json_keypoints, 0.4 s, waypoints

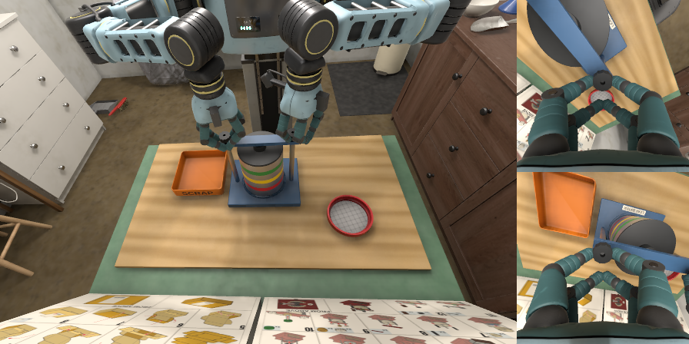R 487 -85 1021, 0 0 -100, -23 97 0, 20, tips 19 -18 130, 19 18 130, -19 5 127, -19 -6 127. L 480 82 1021, -1 0 -100, -80 59 1, 19, tips 19 17 131, 19 -18 131, -19 -5 126, -19 6 127. Base. Camera 853 37 1404, -58 -9 -81, -3 100 -9
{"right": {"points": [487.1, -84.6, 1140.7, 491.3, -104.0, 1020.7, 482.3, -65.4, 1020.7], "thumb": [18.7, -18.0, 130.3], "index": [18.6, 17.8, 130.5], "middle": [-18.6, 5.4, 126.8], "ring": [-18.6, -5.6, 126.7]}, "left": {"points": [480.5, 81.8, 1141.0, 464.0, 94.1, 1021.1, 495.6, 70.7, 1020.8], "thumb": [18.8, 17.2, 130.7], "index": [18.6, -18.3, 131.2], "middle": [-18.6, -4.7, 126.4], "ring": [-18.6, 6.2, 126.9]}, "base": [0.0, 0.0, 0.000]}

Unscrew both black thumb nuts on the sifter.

{"right": {"points": [474.1, -70.6, 1141.2, 485.8, -74.7, 1021.2, 461.9, -67.4, 1021.2], "thumb": [18.7, -2.1, 123.9], "index": [18.6, -7.2, 118.6], "middle": [-18.6, -8.6, 119.8], "ring": [-18.6, 8.0, 119.9]}, "left": {"points": [462.2, 84.1, 1141.5, 450.3, 79.2, 1021.6, 472.9, 89.0, 1021.5], "thumb": [18.8, -1.5, 122.9], "index": [18.6, 9.6, 118.3], "middle": [-18.6, 8.0, 119.3], "ring": [-18.6, -6.1, 119.8]}, "base": [-0.1, -0.1, 0.000]}
